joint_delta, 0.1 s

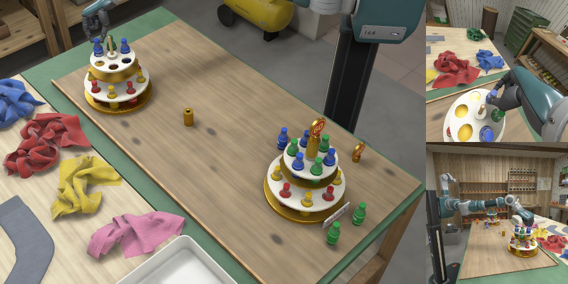R joints 91 110 -77 52 -102 58 -145, 191 -880 220, 35 0 -94, 5 -100 2, 6, tips 15 31 124, 16 60 125, 7 44 66, -10 42 58, -22 41 53. Torso joints 618. Base. Camera 1482 -382 1193, -67 -7 -74, -10 100 0

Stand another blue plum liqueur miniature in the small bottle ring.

R503506484510503486506494t500505499i501495499m500500500r501500501l501499500 B500500500
